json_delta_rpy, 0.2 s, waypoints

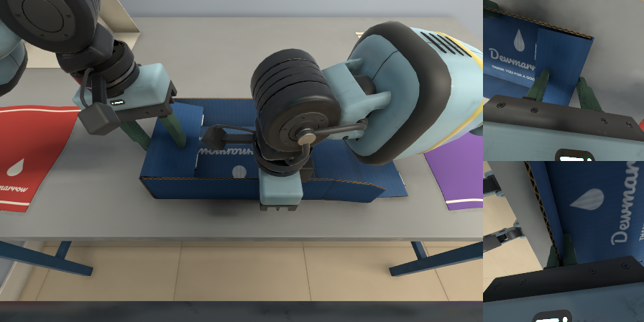R 392 -47 15, 1 0 -100, 100 0 1, 2. L 465 131 75, 1 -19 -98, 0 98 -19, 50. Base. Head 0 56. Camera 229 0 365, 56 0 -83, 0 -100 0

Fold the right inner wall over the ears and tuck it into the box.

{"right": {"position": {"x": -0.2, "y": 0.0, "z": -2.8}, "rotation": {"roll": 0.2, "pitch": 0.3, "yaw": 0.2}, "grip": 0.00}, "left": {"position": {"x": 0.1, "y": 0.5, "z": -8.5}, "rotation": {"roll": 2.2, "pitch": 0.0, "yaw": 0.0}, "grip": 0.44}, "base": {"forward": -0.1, "left": 0.0, "turn_left": 0.0}}
